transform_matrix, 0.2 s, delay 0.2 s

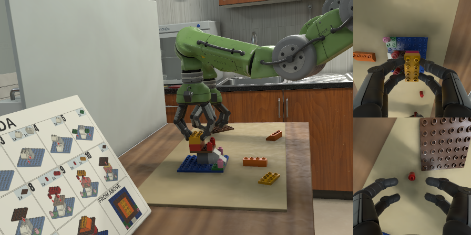R 597 -289 38, 0 0 -100, -75 -67 0, 51, tips 19 -33 133, 18 34 133, -18 33 133, -18 -33 133. L 553 22 98, 0 0 -100, 100 9 0, 25, tips 18 20 145, 18 -21 146, -18 -21 145, -18 20 145. Base. Camera 234 1015 366, 35 -92 -20, -94 -34 -8
right matrix: 0.667 -0.745 -0.002 0.597 -0.745 -0.667 0.005 -0.289 -0.005 -0.002 -1.000 0.038; gripper: 0.051; thumb: 0.019 -0.033 0.133; index: 0.018 0.034 0.133; middle: -0.018 0.033 0.133; ring: -0.018 -0.033 0.133
left matrix: -0.086 0.996 0.001 0.553 0.996 0.086 -0.001 0.022 -0.001 0.001 -1.000 0.098; gripper: 0.025; thumb: 0.018 0.020 0.145; index: 0.018 -0.021 0.146; middle: -0.018 -0.021 0.145; ring: -0.018 0.020 0.145
base: 0.000 0.000 0.000

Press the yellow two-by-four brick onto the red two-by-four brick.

right matrix: 0.667 -0.745 -0.001 0.595 -0.745 -0.667 0.005 -0.289 -0.004 -0.002 -1.000 0.032; gripper: 0.041; thumb: 0.019 -0.027 0.131; index: 0.018 0.029 0.131; middle: -0.018 0.029 0.131; ring: -0.018 -0.028 0.131
left matrix: -0.085 0.996 -0.001 0.552 0.996 0.085 0.001 0.021 0.001 -0.001 -1.000 0.097; gripper: 0.011; thumb: 0.018 0.013 0.143; index: 0.018 -0.010 0.143; middle: -0.018 -0.009 0.142; ring: -0.018 0.009 0.142
